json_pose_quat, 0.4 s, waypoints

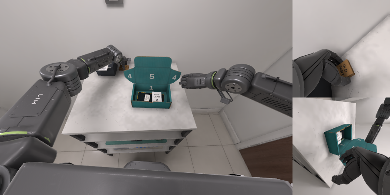R 494 -189 976, 71 -11 -70, -1 99 -17, 50, tips 13 8 104, 18 70 105, 3 71 105, -10 71 102, -23 72 92. L 742 192 863, 5 -4 -100, -100 -5 -5, 45, tips 13 -10 105, 18 -67 105, 3 -70 105, -10 -70 103, -23 -66 92. Base. Camera 127 3 1356, 59 3 -81, 6 -100 0
{"right": {"position": [0.494, -0.189, 0.976], "rotation": [0.380, -0.038, 0.921, -0.077], "gripper": 0.050, "thumb": [0.013, 0.008, 0.104], "index": [0.018, 0.070, 0.105], "middle": [0.003, 0.071, 0.105], "ring": [-0.010, 0.071, 0.102], "little": [-0.023, 0.072, 0.092]}, "left": {"position": [0.742, 0.192, 0.863], "rotation": [0.001, -0.724, 0.689, -0.033], "gripper": 0.045, "thumb": [0.013, -0.010, 0.105], "index": [0.018, -0.067, 0.105], "middle": [0.003, -0.070, 0.105], "ring": [-0.010, -0.070, 0.103], "little": [-0.023, -0.066, 0.092]}, "base": [0.000, 0.000, 0.000]}

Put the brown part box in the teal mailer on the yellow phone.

{"right": {"little": [-0.023, 0.073, 0.092]}, "left": {"position": [0.741, 0.192, 0.908], "gripper": 0.030, "thumb": [0.013, -0.017, 0.104], "index": [0.017, -0.065, 0.105], "middle": [0.003, -0.069, 0.105], "ring": [-0.010, -0.068, 0.102]}}
